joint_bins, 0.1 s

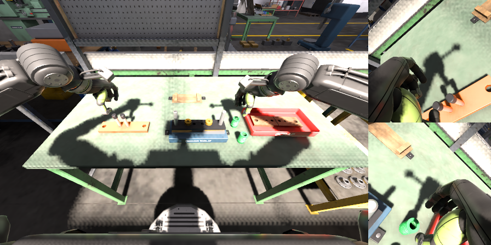R joints 102 62 -90 119 71 -74 54, 476 -230 106, -1 0 -100, 99 11 -1, 44, tips 15 17 125, 21 76 125, 4 76 125, -13 77 122, -27 79 109. L joints 97 67 -77 121 72 -84 55, 459 268 131, 0 0 -100, -100 -2 0, 31, tips 16 -16 107, 16 -79 108, 6 -43 74, -10 -41 66, -22 -39 60. Torso joints 320. Base. Head 0 48. Camera 101 0 437, 67 0 -74, 0 -100 0

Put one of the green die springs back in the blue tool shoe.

127 129 128 128 128 129 128 117 128 128 128 128 128 128 128 128 128 128 128 128 128 128 128 128 128 128 128 128 128 128 81 128 128 128 128 128 128 128 128 128 128 128 128 128 128 128 128 128 128 128 128 128
